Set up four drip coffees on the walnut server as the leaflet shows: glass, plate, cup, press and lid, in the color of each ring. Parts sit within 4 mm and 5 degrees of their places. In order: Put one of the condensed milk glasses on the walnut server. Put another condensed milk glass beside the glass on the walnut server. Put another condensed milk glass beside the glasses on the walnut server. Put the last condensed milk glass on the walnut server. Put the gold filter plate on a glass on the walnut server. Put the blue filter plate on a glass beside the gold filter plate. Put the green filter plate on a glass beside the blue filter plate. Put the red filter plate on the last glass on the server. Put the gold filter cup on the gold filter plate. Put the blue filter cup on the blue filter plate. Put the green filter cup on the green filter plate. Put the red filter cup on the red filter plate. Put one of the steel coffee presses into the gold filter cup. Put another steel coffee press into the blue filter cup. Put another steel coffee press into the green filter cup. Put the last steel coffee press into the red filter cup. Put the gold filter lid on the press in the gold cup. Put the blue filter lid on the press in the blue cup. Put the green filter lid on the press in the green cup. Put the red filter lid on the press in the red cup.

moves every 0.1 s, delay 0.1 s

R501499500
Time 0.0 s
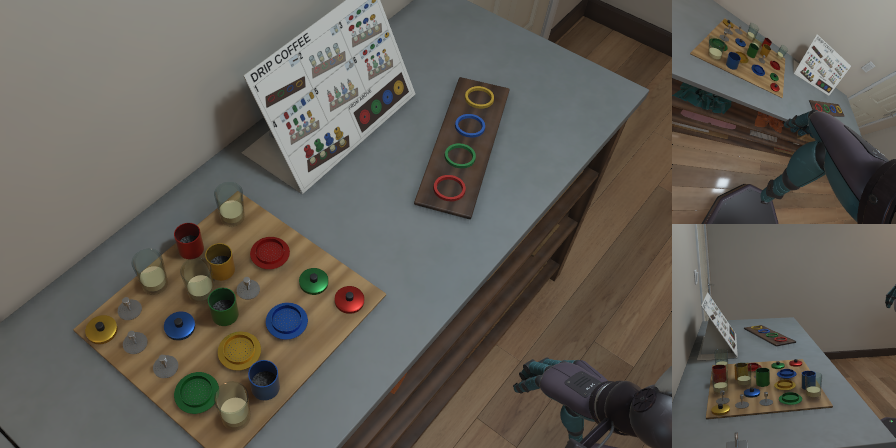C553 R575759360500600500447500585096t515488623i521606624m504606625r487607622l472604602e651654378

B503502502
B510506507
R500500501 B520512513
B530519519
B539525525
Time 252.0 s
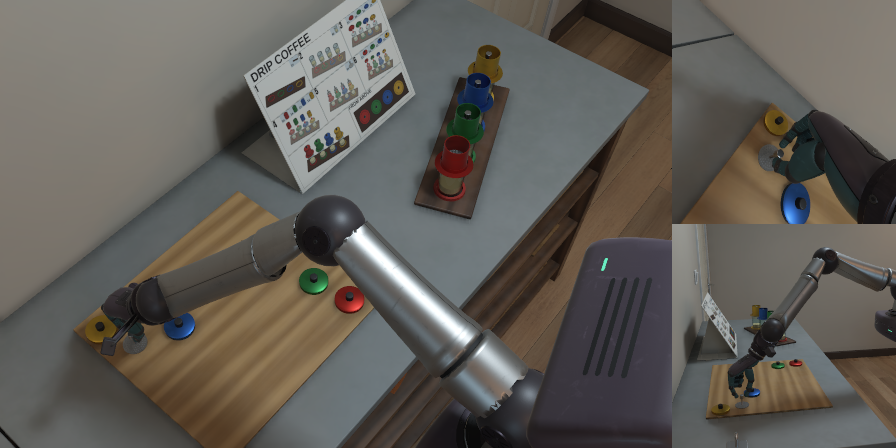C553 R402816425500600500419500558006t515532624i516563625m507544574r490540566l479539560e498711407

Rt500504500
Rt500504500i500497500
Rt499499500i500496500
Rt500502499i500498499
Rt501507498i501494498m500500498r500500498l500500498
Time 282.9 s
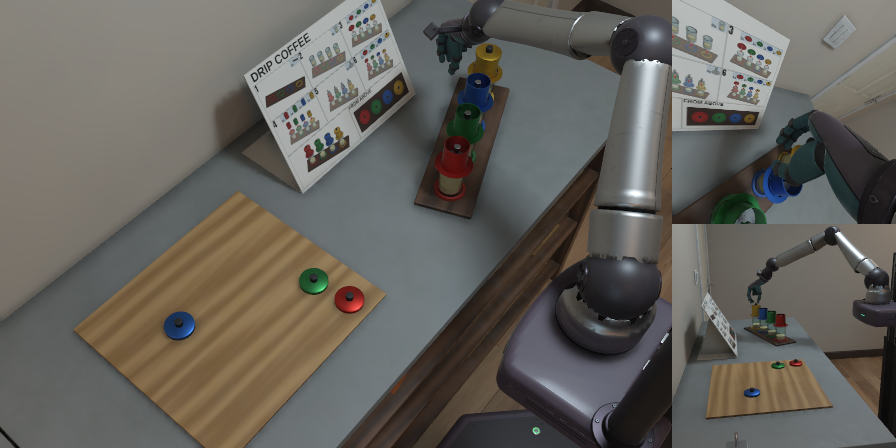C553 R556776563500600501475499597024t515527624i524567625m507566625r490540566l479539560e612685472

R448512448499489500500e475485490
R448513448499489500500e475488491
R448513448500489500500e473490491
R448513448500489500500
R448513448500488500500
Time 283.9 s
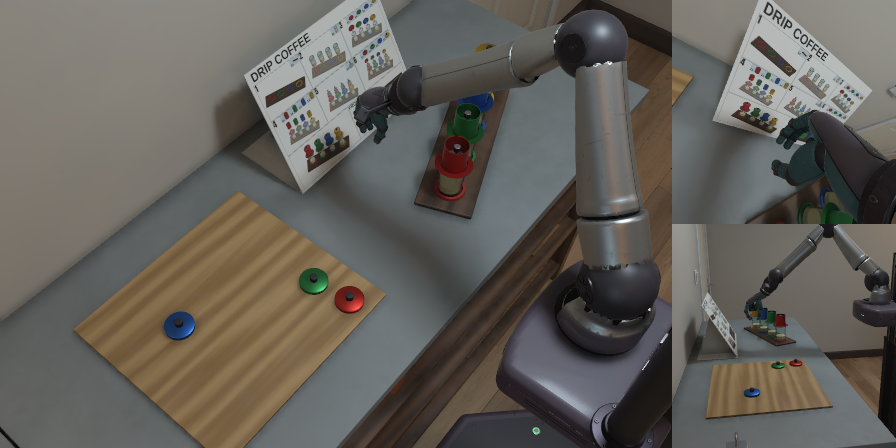C553 R513787522500600500445500584024t515527624i524567625m507566625r490540566l479539560e588677464

R448513448500487501500
R448513448500487501500
R448513448500487500500
R448513448500487500500e467512495
R448513448500487500500
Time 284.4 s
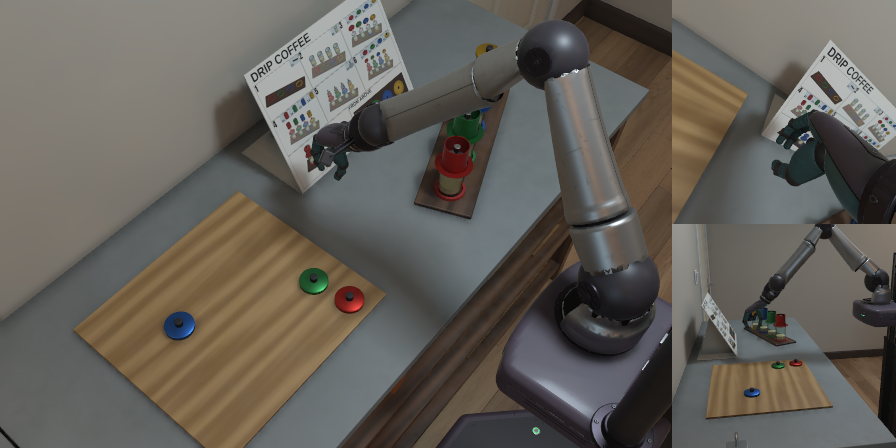C553 R492792501500600500431500573024t515527624i524567625m507566625r490540566l479539560e573680460

R449513449500488500500
R449513449500488500500
R448512449500488501500e466519495
R448513449500488501500
R449513449500489501500
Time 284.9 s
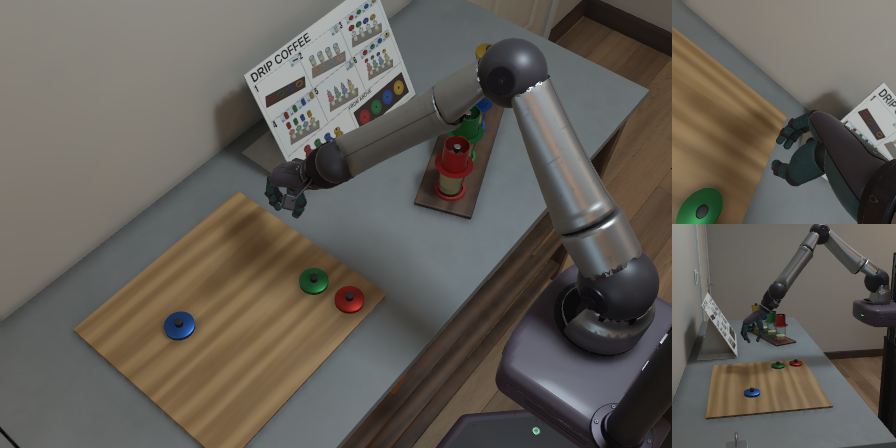C553 R471798480500600500420500560024t515527624i524567625m507566625r490540566l479539560e560686458

R448512449500489500500
R449512449500490500500
R449512449500490500500e465531489
R449513448500490501500e465533488
R449513449500491501500
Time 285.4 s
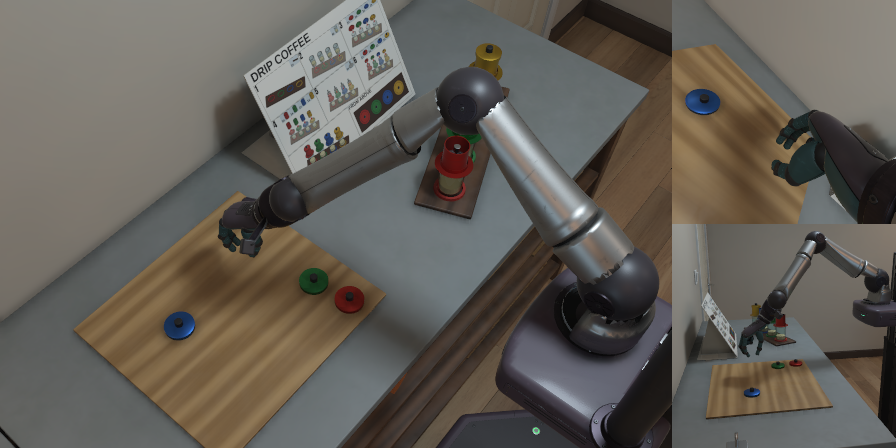C553 R452803462501600500413500549024t515527624i524567625m507566625r490540566l479539560e548695454

R449513449500492501500
R451514451500492500500
R454515454500493500500
R460515460500494501500
R467514467500496501500e477536480
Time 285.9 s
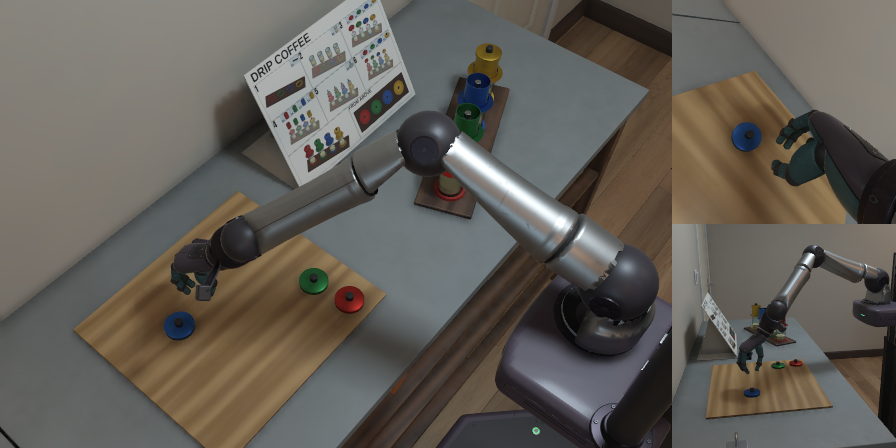C553 R430810440501600500407501538024t515527624i524567625m507566625r490540566l479539560e532712445

R476513475500497501500
R485511484
R492508491
hold
hold
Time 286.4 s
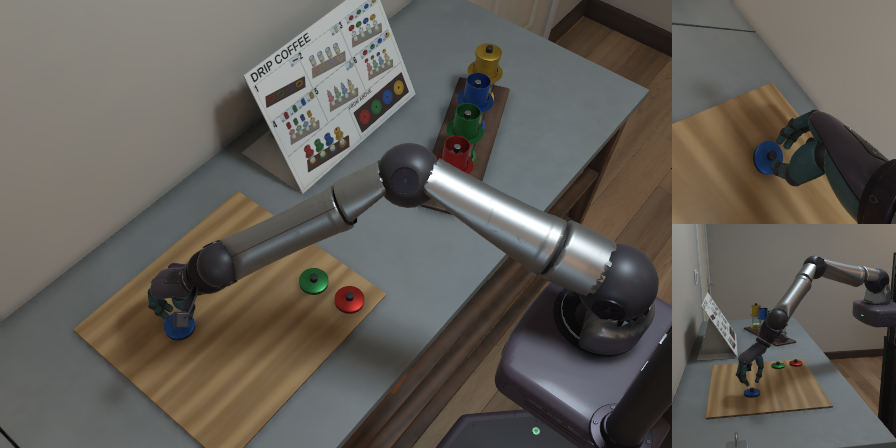C553 R423814433500600500406500535024t515527624i524567625m507566625r490540566l479539560e527720440

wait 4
R502499501
R503499501
hold
hold
hold
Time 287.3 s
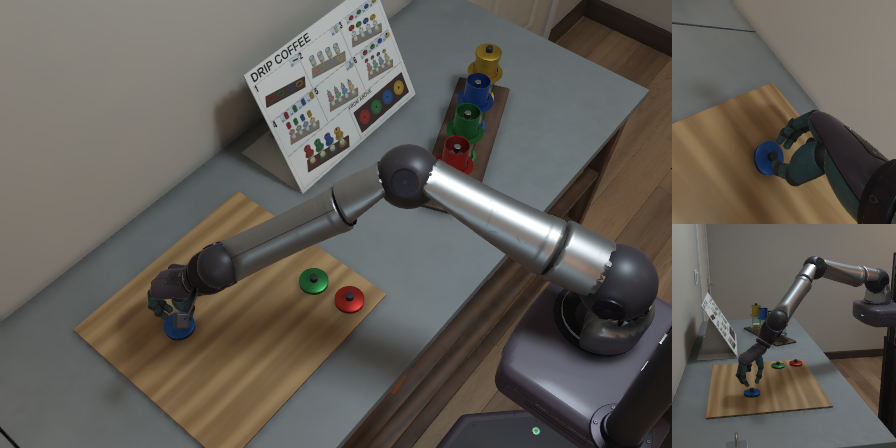C553 R423814433500600500406500535024t515527624i524567625m507566625r490540566l479539560e527720440

R501501501
R501505502
R501510503
R502514502
R502513501
R502510500
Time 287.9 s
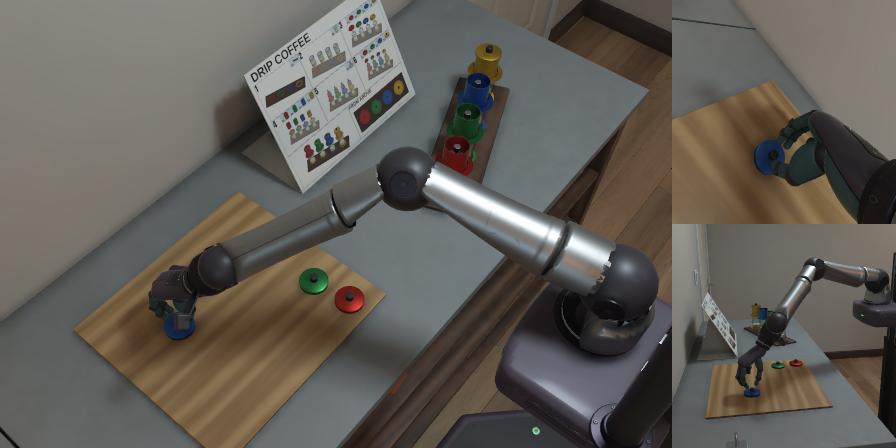C553 R423818434500600500406500535024t515527624i524567625m507566625r490540566l479539560e526723440

hold
R501502500
hold
hold
hold
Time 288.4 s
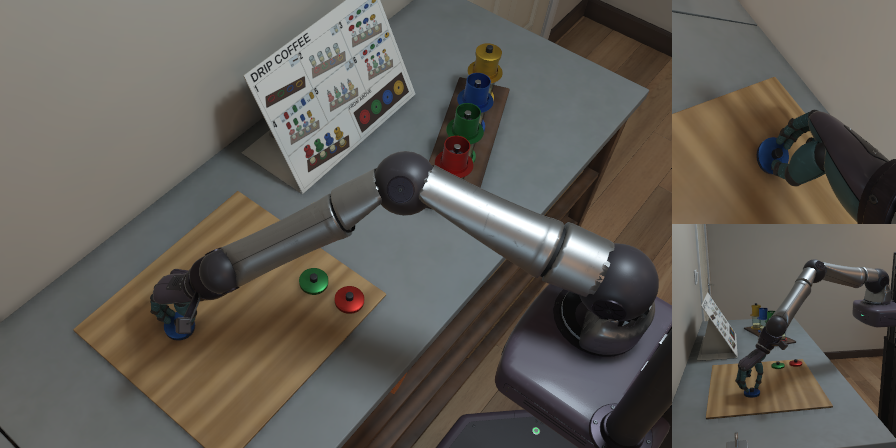C553 R423820434500600500406500535024t515527624i524567625m507566625r490540566l479539560e526724439

Rt500504500i500496500m500495500
R502500500
Ri500496500
Rt500503500i500496500m500495500
Rt500503500i500496500
Rt500503500i500496500m500495500
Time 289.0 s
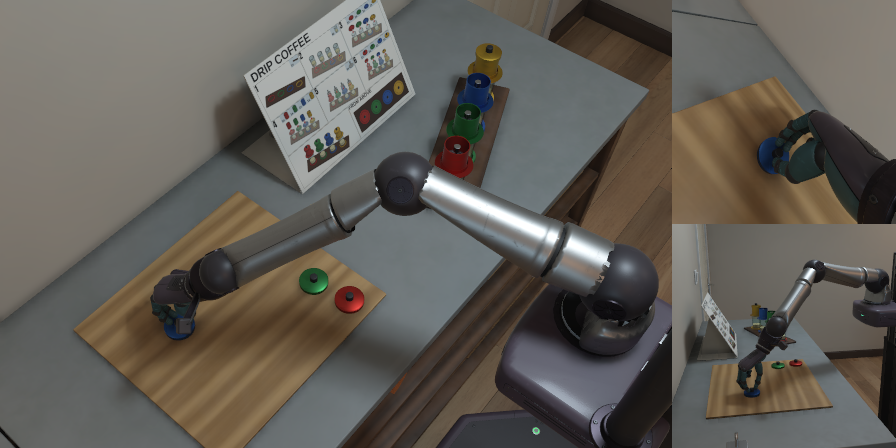C553 R423820434500600500406500535014t515532624i524561625m507560625r490540566l479539560e526724439

Rt500503500i500496500m500495500
Rt500499500i499500500m500495500
Rm500495500
Rt500504499i499498499m499499499
Rt501511497i500495498m499499498r500500497l500500498
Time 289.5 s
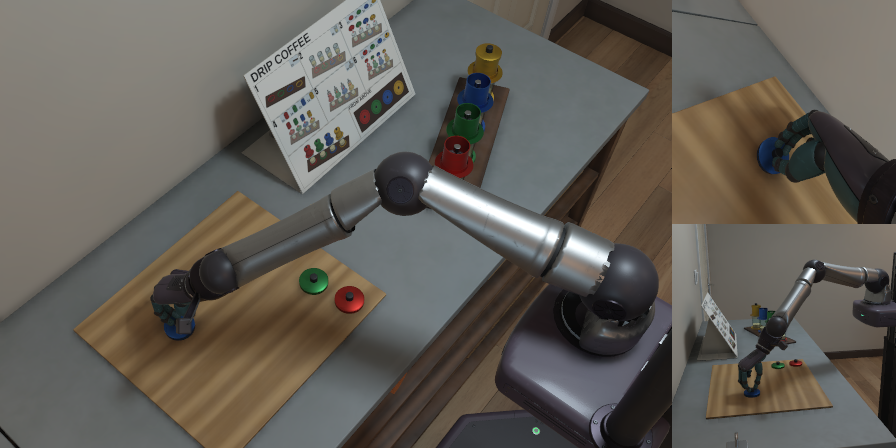C553 R423820434500600500406500535010t515532624i523560625m507553626r490540566l479539560e526724439

Rt500506499i500496500l501500497
R502496500t501505499i499496499r500500497
R502491500t501505499i499494499m500499500r500500497l501501497
R506483504t501507498i499494498r500500497
R513473510500501500500t502508498i499493498m500498500r500500497l500500498
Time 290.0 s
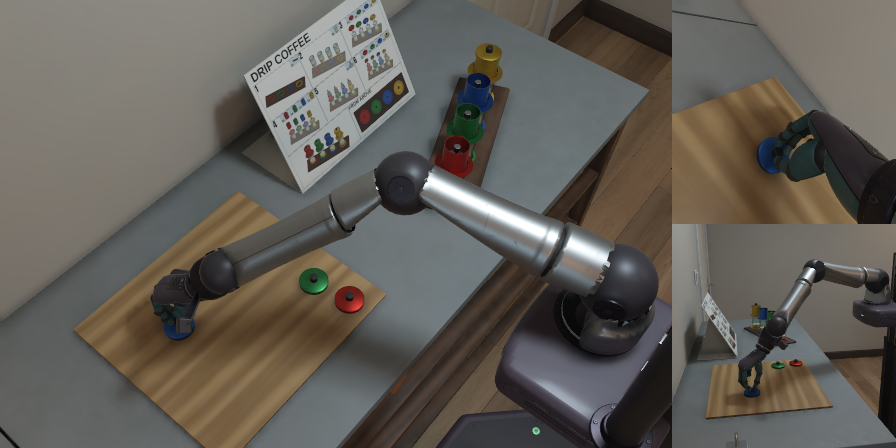C553 R423819434500600500406500535007t515534624i524559626m506553624r490540562l479540556e526723440

R524467520500503500500r500500497l500500498e519466518
R537466531500505500500t502508498l500500498e526458523
R546470539500507500500t502508498i498492498r500501497l500501498e531455524
R552475543500508500500t502509497i498492497l500501498e534455522
R555480545500510500500t503510497i498491497m500498499e534459519
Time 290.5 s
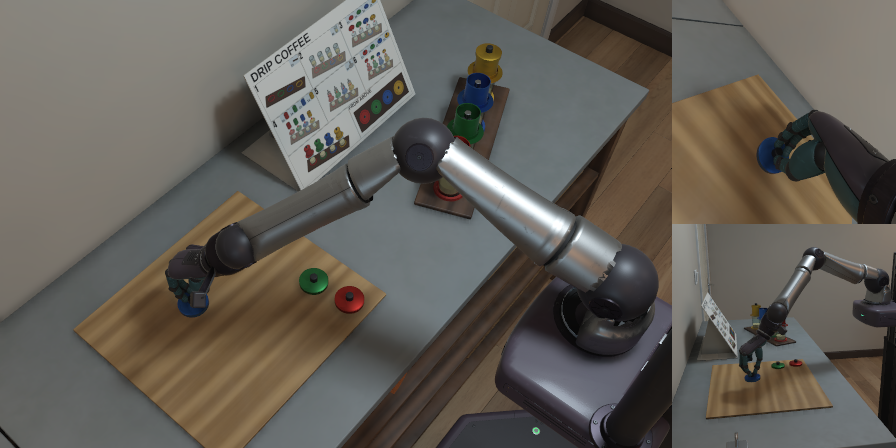C553 R432808443500600500408499539006t515535624i524559626m506552624r490541558l479540553e534709446

R556483546500511499500t503511497r499501499l500501499
R557485546499511499500
R557486547499512499500r499501499
R557486547500512500500t503510497r500501499
R557487547500513500500e533473508
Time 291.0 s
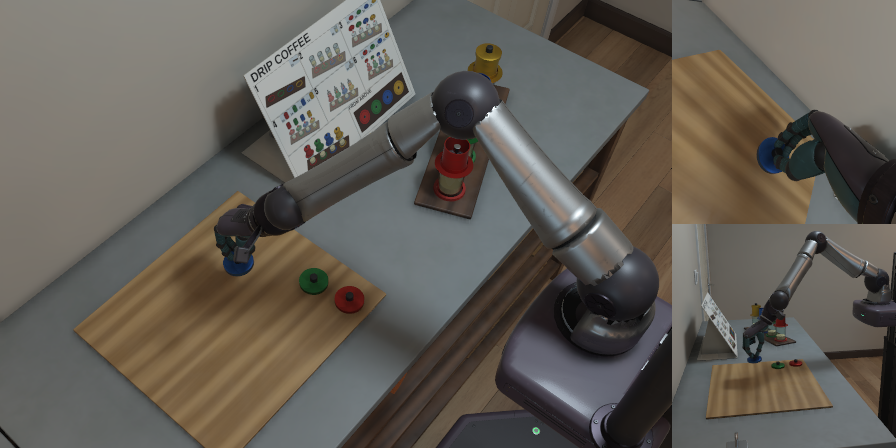C553 R456801463500600500416500554005t515535624i524559626m506552624r490542556l478542551e550691453

R557487547500514500500e533475508
R557487547500514500500e533478507
R557487547500515499500e532479505
R556487547500515499500e531481504
R556486546500515499500e531482503
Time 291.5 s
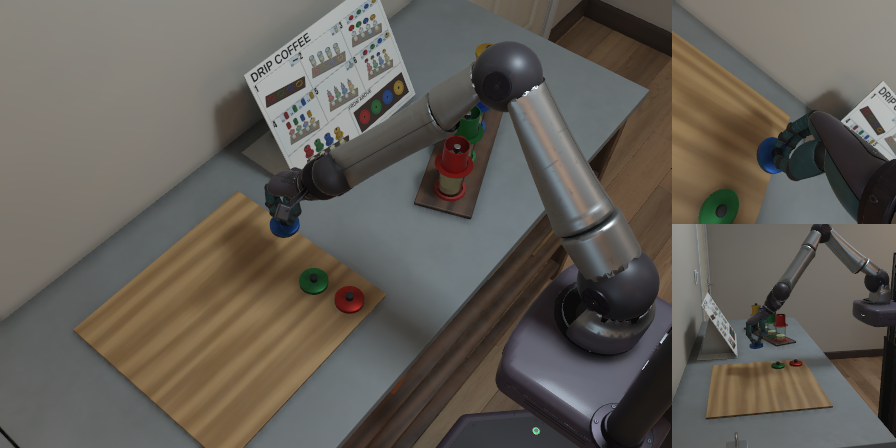C553 R476796481499600500426499568005t515535624i524559626m506551624r490543556l478542551e561682455

R556487547500516500500i498490496m500499500e530484503
R557487547500516500500
R556487546500516500500
R557487546500516500500
R556487546500516500500
